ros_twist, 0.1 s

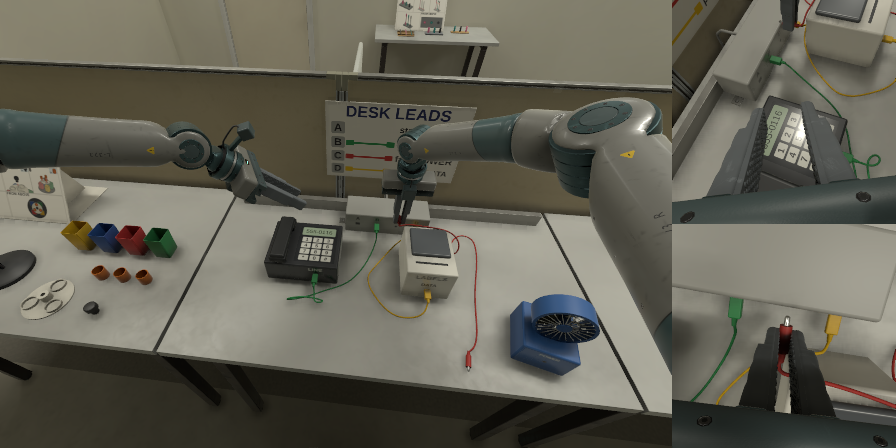R 763 -106 107, 9 0 -100, 3 -100 1, 11. L 652 161 255, 33 -63 -71, -88 -47 0, 35. Base. Camera 134 10 721, 69 8 -72, 11 -99 0

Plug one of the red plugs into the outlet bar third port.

right_twist: {linear: {x: 0.000, y: 0.000, z: 0.000}, angular: {x: 0.00, y: 0.00, z: 0.00}}
right_gripper: {position: 0.000}
left_twist: {linear: {x: 0.000, y: 0.000, z: 0.000}, angular: {x: 0.00, y: 0.00, z: 0.00}}
left_gripper: {position: 0.035}
cmd_vel: {linear: {x: 0.000, y: 0.000}, angular: {z: 0.00}}
